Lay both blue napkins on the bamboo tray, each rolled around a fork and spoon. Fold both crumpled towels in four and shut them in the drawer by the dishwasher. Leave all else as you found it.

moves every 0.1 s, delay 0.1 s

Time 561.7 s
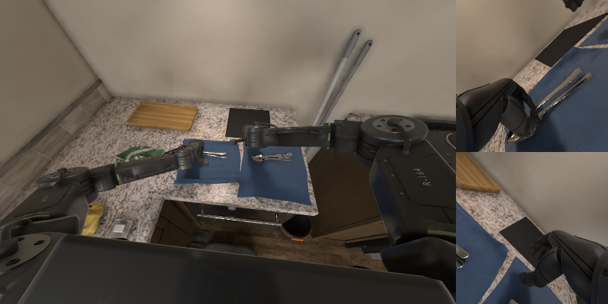C555 R517632360500599515500485599037t512515604i517564605m503564605r490565602l477566592e580562300 L465650357504597524485524404000t516468591i516455592m506462554r491464548l482465544e397591285 E506554

L502504498
L501503498
L501502498
hold
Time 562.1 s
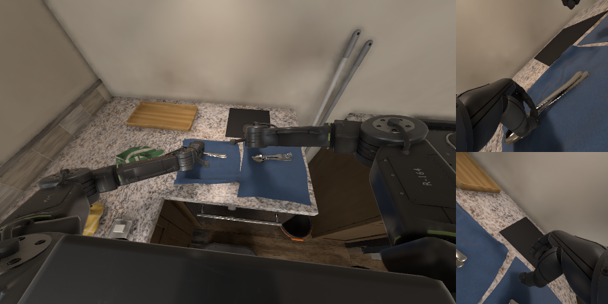C555 R517632360500599515500485599037t512515604i517564605m503564605r490565602l477566592e580562300 L465652356504597524485524404000t515468591i516454592m506462554r491464548l482465544e398592285 E506554

hold
L500499499
hold
hold
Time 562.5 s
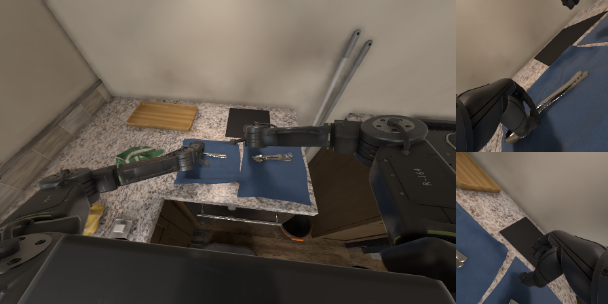C555 R517632361500599515500485599037t512515604i517564605m503564605r490565602l477566592e580562300 L465652356504597524485524404000t516468591i516454592m506462554r491464548l482465544e398592285 E506554

hold
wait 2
Lt500497499i501503498r500500499
L500500499t500500499i500501500r500500499
Lt500501500i500499500r500500501
